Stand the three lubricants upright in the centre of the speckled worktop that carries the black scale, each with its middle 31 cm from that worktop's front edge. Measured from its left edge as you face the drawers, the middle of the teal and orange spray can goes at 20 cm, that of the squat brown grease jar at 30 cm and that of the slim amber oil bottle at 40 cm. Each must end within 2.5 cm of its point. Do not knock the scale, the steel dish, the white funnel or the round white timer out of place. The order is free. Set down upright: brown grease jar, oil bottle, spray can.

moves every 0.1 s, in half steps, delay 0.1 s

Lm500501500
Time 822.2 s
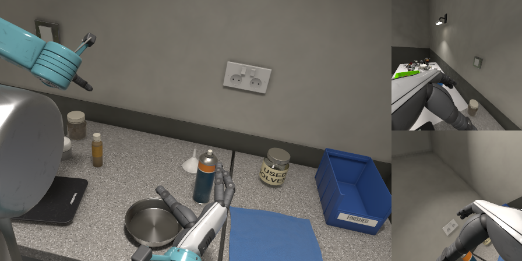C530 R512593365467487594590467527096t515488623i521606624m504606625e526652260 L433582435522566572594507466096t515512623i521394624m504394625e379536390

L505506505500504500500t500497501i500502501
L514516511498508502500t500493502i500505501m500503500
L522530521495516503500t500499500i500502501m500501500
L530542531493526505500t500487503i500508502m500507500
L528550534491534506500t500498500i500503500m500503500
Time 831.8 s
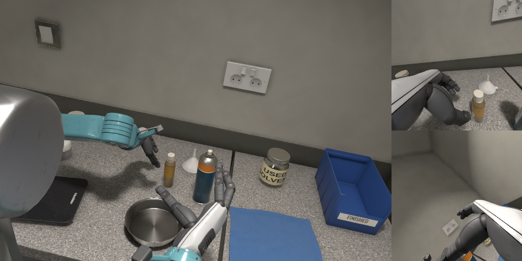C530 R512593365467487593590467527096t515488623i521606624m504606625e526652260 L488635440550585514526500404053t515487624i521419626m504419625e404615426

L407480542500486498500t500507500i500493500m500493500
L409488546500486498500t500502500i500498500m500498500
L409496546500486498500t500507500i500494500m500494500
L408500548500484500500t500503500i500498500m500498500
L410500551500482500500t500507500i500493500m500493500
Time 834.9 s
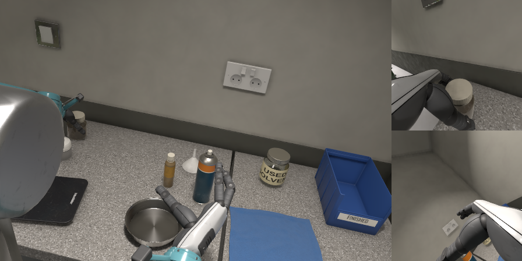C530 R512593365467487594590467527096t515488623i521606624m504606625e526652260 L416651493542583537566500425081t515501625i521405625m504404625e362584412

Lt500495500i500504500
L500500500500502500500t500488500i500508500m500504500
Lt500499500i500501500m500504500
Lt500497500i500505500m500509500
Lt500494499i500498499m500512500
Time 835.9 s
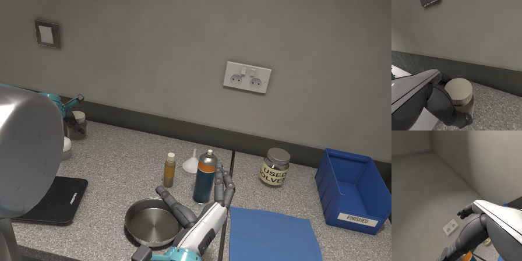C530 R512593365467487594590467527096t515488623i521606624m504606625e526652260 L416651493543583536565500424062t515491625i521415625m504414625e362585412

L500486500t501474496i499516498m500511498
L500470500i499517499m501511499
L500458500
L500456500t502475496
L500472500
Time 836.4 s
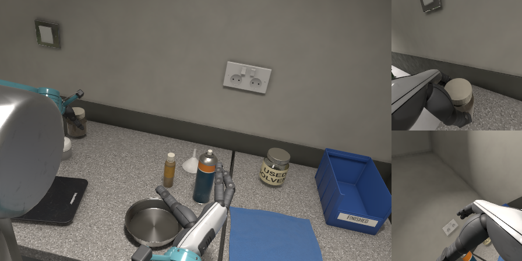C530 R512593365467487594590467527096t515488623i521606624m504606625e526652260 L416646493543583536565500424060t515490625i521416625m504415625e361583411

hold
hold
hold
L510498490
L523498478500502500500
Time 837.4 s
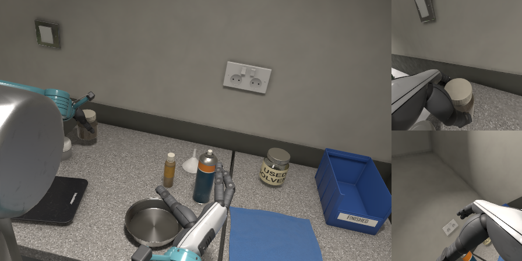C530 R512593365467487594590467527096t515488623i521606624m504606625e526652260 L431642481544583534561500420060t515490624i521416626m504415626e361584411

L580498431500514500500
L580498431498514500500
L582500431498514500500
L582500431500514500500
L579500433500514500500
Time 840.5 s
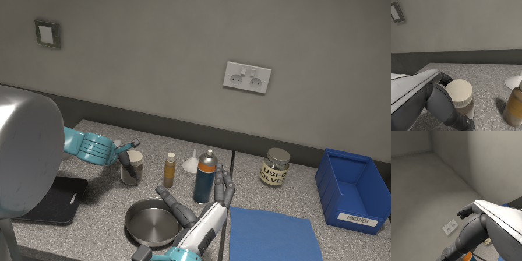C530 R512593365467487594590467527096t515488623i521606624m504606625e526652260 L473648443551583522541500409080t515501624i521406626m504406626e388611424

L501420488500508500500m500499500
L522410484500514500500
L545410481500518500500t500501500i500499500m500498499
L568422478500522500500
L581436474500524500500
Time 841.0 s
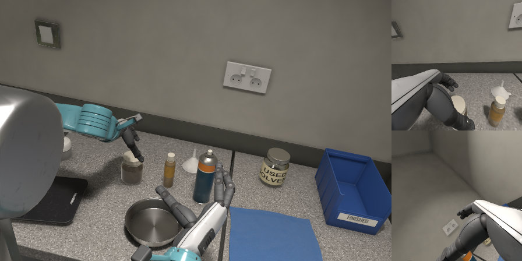C530 R512593365467487594590467527096t515488623i521606624m504606625e526652260 L479628439553583517530500405082t515501624i521405626m504405625e392607426

L590448472500526500500
L594456471500526500500e583482505
L596462471500522500500e584476501
L589466474500518498500e578480496
L574478477500514498500e562482495
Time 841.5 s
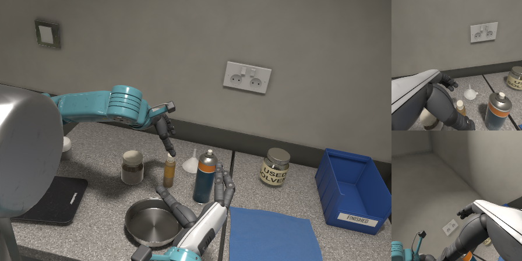C530 R512593365467487594590467527096t515488623i521606624m504606625e526652260 L503615431554584505509500400083t515502624i521405626m504404625e415605428

L552484484500508498500e542478495
L531490490e525484497
L515494495
L507498497
hold
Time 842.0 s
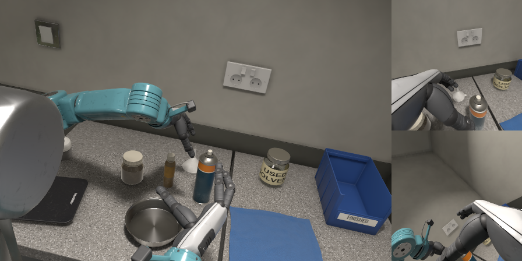C530 R512593365467487594590467527096t515488623i521606624m504606625e526652260 L514612427555583502504500400083t515502624i521405626m504404625e426601427

L500500500
hold
hold
hold
L506510501
L514524501t500499500i500501500m500502500
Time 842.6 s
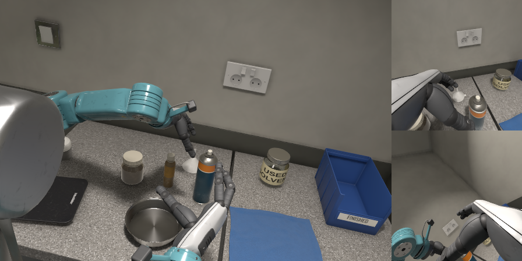C530 R512593365467487594590467527096t515488623i521606624m504606625e526652260 L514613427555583502504500400083t515502624i521405626m504404625e426601427

L526544501t500496500i500502500
L536558503500502500500t500498500i500501500m500502500
L538562504t500496500i500504500m500505500
L536556503t500496500m500505500
L530546502t500496500i500504500m500505500
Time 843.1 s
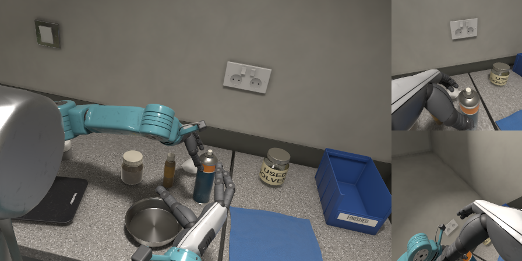C530 R512593365467487594590467527096t515488623i521606624m504606625e526652260 L523627428555583501503500400073t515497624i521409626m504410625e431607424

L522536503t500496500i500504500m500504500
L514526501t500496500i500504500m500503500
L510516500t500498500i500501500m500501500
L506508501t501490500i500505500m500504500
Lt500498500i500501500m500501500
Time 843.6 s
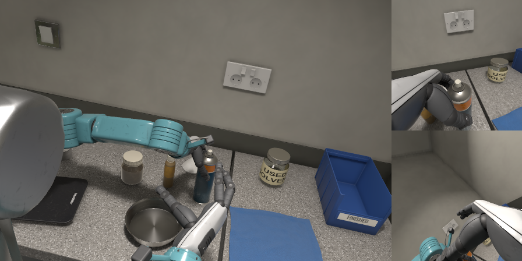C530 R512593365467487594590467527096t515488623i521606624m504606625e526652260 L527633428555583501503500400065t515493624i521413626m504413625e433610423

Lt500491500i500506500m500504500
Lt500499500i500502500
Lt500494500i500507500m500508500
Lt500502500i500511500m500512500
Lt500498500i500501500m500499500
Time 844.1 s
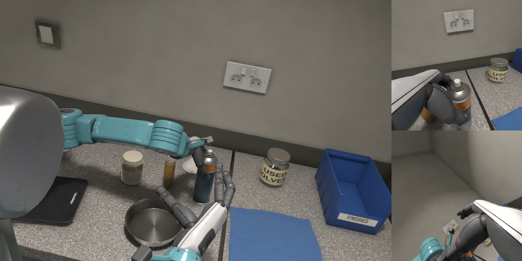C530 R512593365467487594590467527096t515488623i521606624m504606625e526652260 L527633428555583501503500400049t515486625i521422626m504423625e433610423

Lt501488498i500502499m500498499
Lt502476496i500507498m500500499
L500496500t502475495i500514498m500506499
L500484500t501479496i499516498m500507499
L500470500t502476494i499520496m500512498
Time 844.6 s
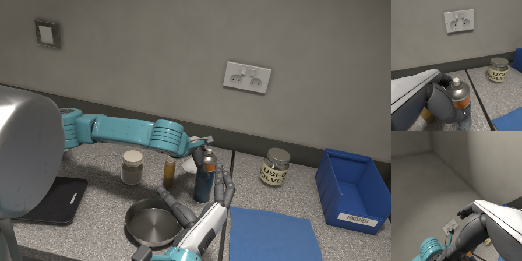C530 R512593365467487594590467527096t515488623i521606624m504606625e526652260 L527632428555583501503500400046t515481624i521420625m504420625e433610423

L500458500i499520496
L500456500t502475494
L500470500m501509498
hold
hold
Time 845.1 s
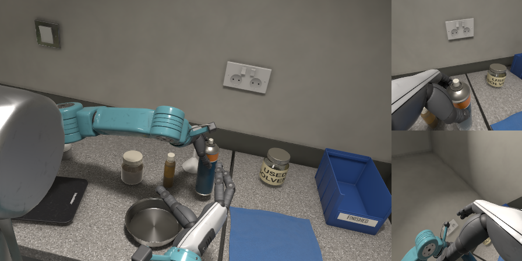C530 R512593365467487594590467527096t515488623i521606624m504606625e526652260 L527624428555583501503500400045t515482624i521422625m504422625e434606423

hold
L491488494
L479476485
L462456476
L450440467502498500500e477456512
L438432463500498502500e468434514
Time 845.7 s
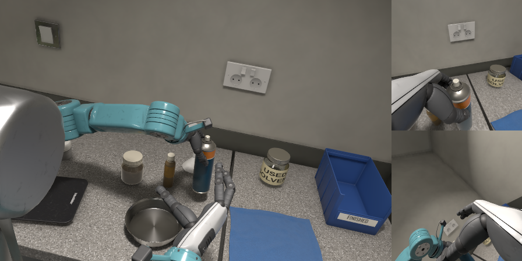C530 R512593365467487593590467527096t515488623i521606624m504606625e526652260 L523619426556583502503500400045t515482624i521422625m504422625e432604424

L428430464500498502500e456426513
L415436476e438428512
L408444491500498502500e423432508
L400458508e407456505
L397470521497498504500e395480503
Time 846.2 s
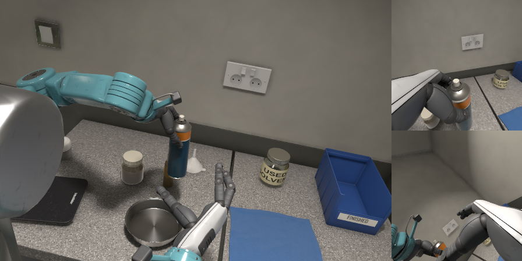C530 R512593365467487593590467527096t515488623i521606624m504606625e526652260 L503602419555583503505501400045t515482624i521422625m504422625e419586428

L398484536
L402498549500498502500
L406508558500498502500
L410514559
L410520559500498502500
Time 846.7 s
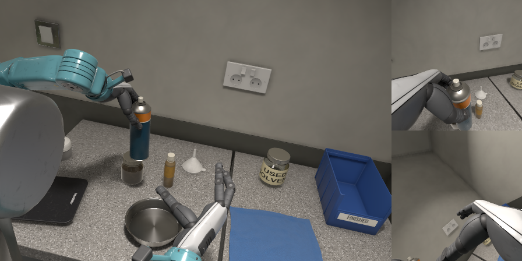C530 R512593365467487593590467527096t515488623i521606624m504606625e526652260 L474600431554584503506500400045t515482624i521422625m504422625e382589424

L412526559
L419540555500498502500
L426556550
L441568539500498500500
L457576528
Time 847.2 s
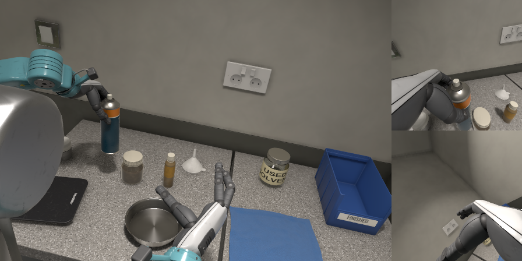C530 R512593365467487593590467527096t515488623i521606624m504606625e526652260 L454609444553585504507500400045t515482624i521422625m504422625e361593412

L476574515
L488568508502498500500
L496556501
L498544500e496506497
L498530500
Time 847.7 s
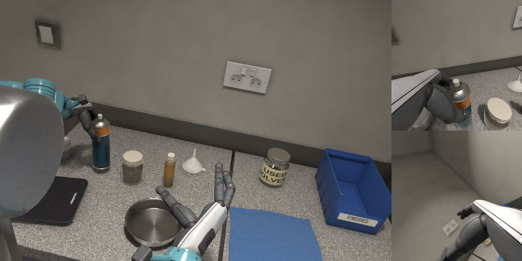C530 R512593365467487594590467527096t515488623i521606624m504606625e526652260 L448629448553585505508500400045t515482624i521422625m504422625e353593405

L500518500
L500510498
hold
hold
hold
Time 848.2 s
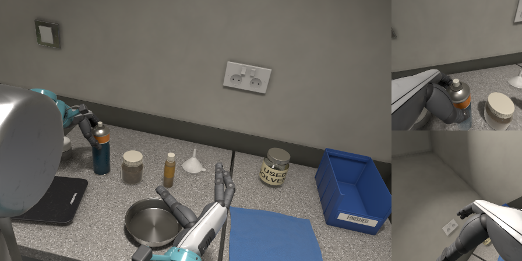C530 R512593365467487594590467527096t515488623i521606624m504606625e526652260 L448633448553585505509501400045t515482624i521422625m504422625e353594405

Lt501486498i500509499m500505499
Lt500501500i500501500m500501500
Li500499500m500499500
Lt500501500i500498500m500498500
Lt500501500i500498500m500497500
Lt500502500i500497500m500497500
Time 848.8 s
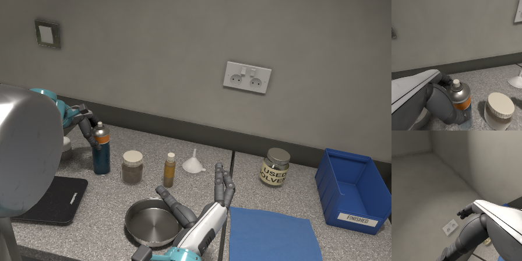C530 R512593365467487594590467527096t515488623i521606624m504606625e526652260 L448633448553585505509501400050t515485625i521420625m504420625e353594405

Lt500509500i500492500m500493500
Lt500508500i500493500m500495500
Lt500505500i500497500
Li500501500
L496494501t501502500i500499500m500498500
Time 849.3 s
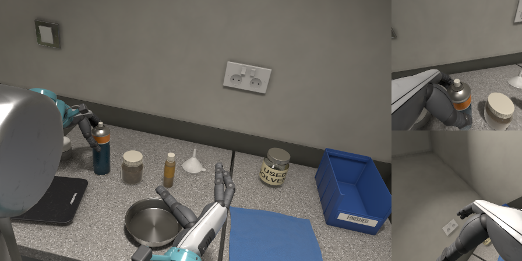C530 R512593365467487594590467527096t515488623i521606624m504606625e526652260 L448633448553585505509501400065t515493625i521412625m504414625e353594405

L488482499i500499500
L474462499t500506500i500495500m501494500
L458438495t500506500i500494500m501494500
L442424494m500495500
L430420493t500508500i500492500m500492500e462510447
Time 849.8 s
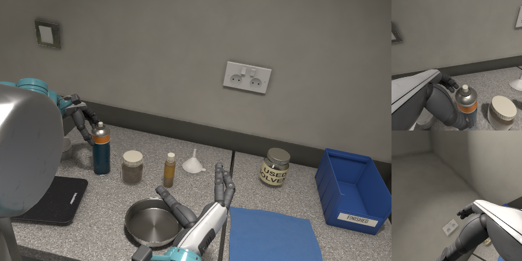C530 R512593365467487593590467527096t515488623i521606624m504606625e526652260 L441623448553585505509501400076t515499625i521407625m504408625e347593397

L426424495t500506500i500495500m500495500e469514451
L430434493498500500500t500509499i500494500m500491500
L444450494t500504499i500496500m500495500
L462466496t500506499i500494499m500493500
L480482500
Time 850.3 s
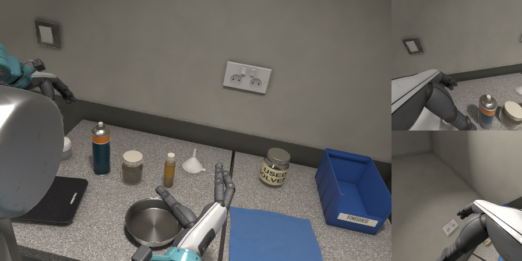C530 R512593365467487593590467527096t515488623i521606624m504606625e526652260 L424606446553585505509500400096t515509624i521397625m504397625e341595387

L492494500
L498498500
hold
hold
hold
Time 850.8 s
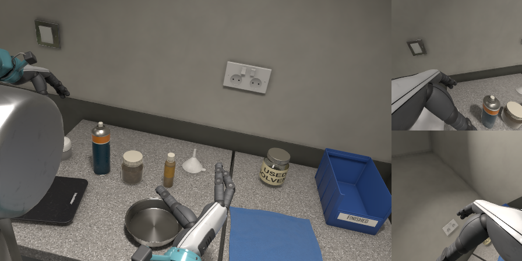C530 R512593365467487594590467527096t515488623i521606624m504606625e526652260 L422604446553585505509500400096t515512623i521395625m504394625e341595386

hold
hold
hold
hold
hold
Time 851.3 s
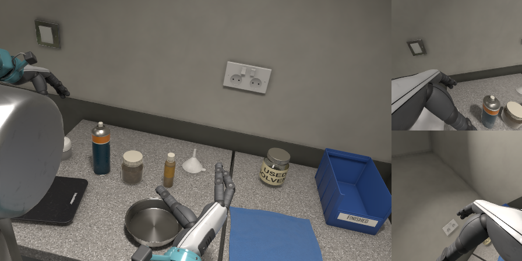C530 R512593365467487594590467527096t515488623i521606624m504606625e526652260 L422604446553585505509500400096t515512623i521395625m504394625e341595386

done
